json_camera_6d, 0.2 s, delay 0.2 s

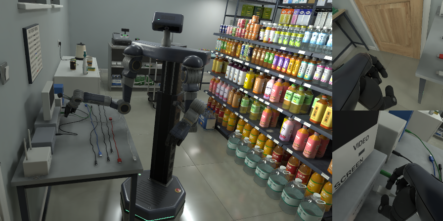R -696 40 1653, -42 88 24, -36 -41 84, 5, tips 20 32 107, 20 58 109, 7 46 63, -10 44 55, -22 42 51. L 13 169 1198, -40 78 48, 45 -29 85, 9, tips 18 -29 106, 18 -64 108, 7 -43 74, -10 -41 66, -21 -39 59. Base. Camera 752, 10 -92 -37
{"right": {"position": [-0.696, 0.040, 1.653], "rotation": [-0.836, -0.263, -0.482, -0.358, -0.405, 0.841], "gripper": 0.005, "thumb": [0.020, 0.032, 0.107], "index": [0.020, 0.058, 0.109], "middle": [0.007, 0.046, 0.063], "ring": [-0.010, 0.044, 0.055], "little": [-0.022, 0.042, 0.051]}, "left": {"position": [0.013, 0.169, 1.198], "rotation": [-0.802, -0.549, 0.237, 0.447, -0.288, 0.847], "gripper": 0.009, "thumb": [0.018, -0.029, 0.106], "index": [0.018, -0.064, 0.108], "middle": [0.007, -0.043, 0.074], "ring": [-0.010, -0.041, 0.066], "little": [-0.021, -0.039, 0.059]}, "base": [0.000, 0.000, 0.000]}

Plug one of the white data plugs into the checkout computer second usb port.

{"right": {"position": [-0.696, 0.040, 1.651], "rotation": [-0.876, -0.269, -0.400, -0.288, -0.375, 0.881], "gripper": 0.000, "thumb": [0.020, 0.041, 0.102], "index": [0.020, 0.046, 0.102], "middle": [0.007, 0.045, 0.062], "ring": [-0.010, 0.043, 0.056], "little": [-0.022, 0.042, 0.051]}, "left": {"position": [0.013, 0.169, 1.197], "rotation": [-0.802, -0.549, 0.237, 0.447, -0.288, 0.847], "gripper": 0.010, "thumb": [0.018, -0.029, 0.106], "index": [0.018, -0.064, 0.107], "middle": [0.007, -0.043, 0.074], "ring": [-0.010, -0.041, 0.066], "little": [-0.021, -0.038, 0.059]}, "base": [0.000, 0.000, 0.000]}
